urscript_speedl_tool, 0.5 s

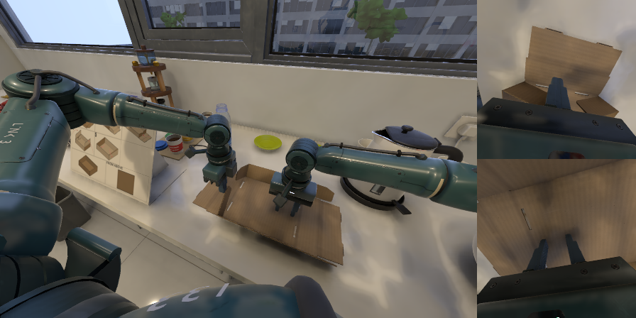R 143 422 286, 0 100 1, -91 0 41, 36. L -50 391 342, 0 100 1, 40 -1 92, 0. Base. Head 20 38. Camera 437, 0 62 78, 100 0 0

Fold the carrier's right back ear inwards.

speedl(in_tool([0.000, 0.002, -0.073, 0.00, -0.01, 0.00]), a=5) # right
rq_move(255) # right
speedl(in_tool([-0.001, 0.020, -0.051, 0.00, 0.00, 0.00]), a=5) # left
rq_move(162) # left
set_base([0.000, 0.000, 0.000])
set_head([0.00, 0.00])
